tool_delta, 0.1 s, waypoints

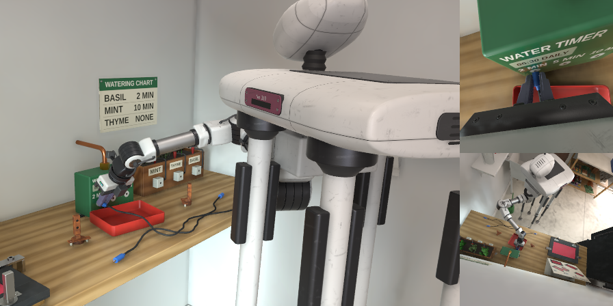R -387 498 1327, -49 80 34, 58 1 81, 14. Base. Camera 554, 1 23 97, 100 -5 0

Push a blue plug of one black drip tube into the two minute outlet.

R506500505500501500487 B500500500
